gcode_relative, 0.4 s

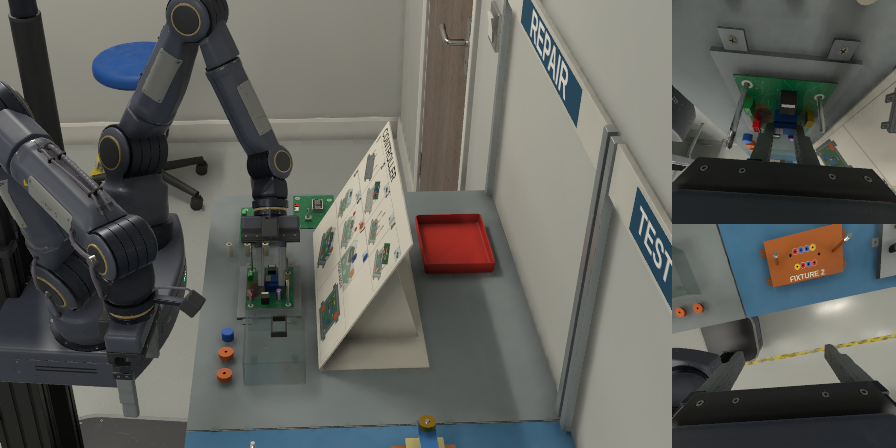R 251 -497 1066, 0 0 -100, 0 -100 0, 110. L 366 -21 886, 7 -64 -76, 99 11 0, 27. Base. Camera 596 -1493 2002, -6 83 -55, 100 7 0

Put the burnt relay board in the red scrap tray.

T1 G91 G1 X0.4 Y0.2 Z0.0
T2 G91 G1 X0.4 Y-0.1 Z31.6 A0.0 B0.0 C0.0 S15.3
